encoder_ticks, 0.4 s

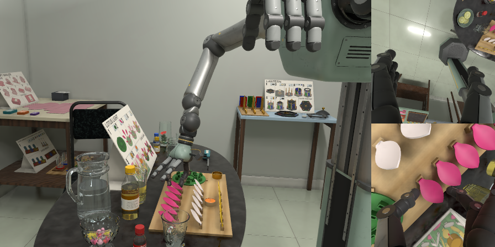R joints 63 61 -121 102 -16 -16 75, 412 -289 50, 24 26 -94, 70 62 35, 49, tips 0 -34 145, 23 102 129, 0 32 147, -23 102 129. L joints 4 134 5 124 -69 40 -138, 376 414 550, 0 0 -100, 0 -100 0, 126, tips 0 76 145, 23 -74 147, 0 -74 147, -23 -74 147. Torso joints 881. Base. Camera 537 823 530, -14 -97 -22, -99 13 3
2764,2744,674,3206,1863,1864,2898,49,0,-34,145,23,102,129,0,32,147,-23,102,129,2091,3568,2107,3453,1261,2507,476,126,0,76,145,23,-74,147,0,-74,147,-23,-74,147,881,0,0,2048

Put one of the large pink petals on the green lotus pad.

2760,2742,674,3202,1867,1864,2896,48,0,-33,145,23,102,129,0,31,147,-23,102,129,2092,3568,2107,3454,1261,2506,476,126,0,76,145,23,-74,147,0,-74,147,-23,-74,147,881,0,0,2048
